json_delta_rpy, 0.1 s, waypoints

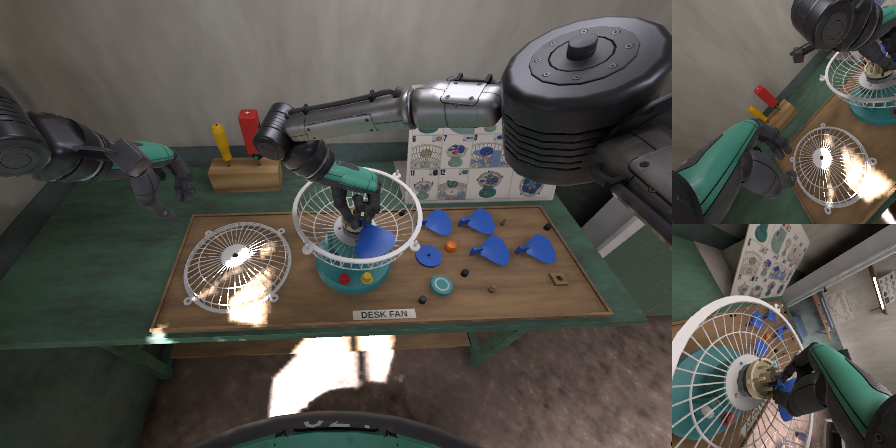R 445 -46 1010, -31 -18 -93, 33 -94 7, 3, tips 15 35 125, 16 61 125, 6 44 66, -10 41 59, -22 40 54. L 410 254 1090, 0 0 -100, -98 22 0, 23, tips 15 -28 124, 24 -66 125, 7 -65 126, -10 -40 66, -21 -39 60. Base. Head 0 49. Camera 88 0 1425, 64 0 -77, 0 -100 0

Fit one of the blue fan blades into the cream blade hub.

{"right": {"position": {"x": -0.8, "y": -0.5, "z": 0.7}, "rotation": {"roll": -0.2, "pitch": 0.4, "yaw": 0.0}, "grip": 0.04, "thumb": {"thumb_x": -0.3, "thumb_y": -0.5, "thumb_z": 0.0}, "index": {"index_x": 0.0, "index_y": 3.0, "index_z": 0.0}, "middle": {"middle_x": -0.1, "middle_y": -0.1, "middle_z": -0.3}, "ring": {"ring_x": -0.1, "ring_y": 0.0, "ring_z": 0.0}, "little": {"little_x": 0.6, "little_y": 0.4, "little_z": -0.7}}, "left": {"position": {"x": -0.4, "y": -0.6, "z": 0.2}, "rotation": {"roll": 0.0, "pitch": 0.2, "yaw": 0.7}, "grip": 0.23, "thumb": {"thumb_x": 0.0, "thumb_y": -0.4, "thumb_z": 0.0}, "middle": {"middle_x": 0.0, "middle_y": 0.5, "middle_z": 0.0}, "ring": {"ring_x": 0.0, "ring_y": -0.6, "ring_z": -0.2}, "little": {"little_x": 0.3, "little_y": 0.2, "little_z": -0.8}}, "base": {"forward": 0.1, "left": -0.1, "turn_left": 0.0}, "head": {"pan": 0.1, "tilt": -0.7}}
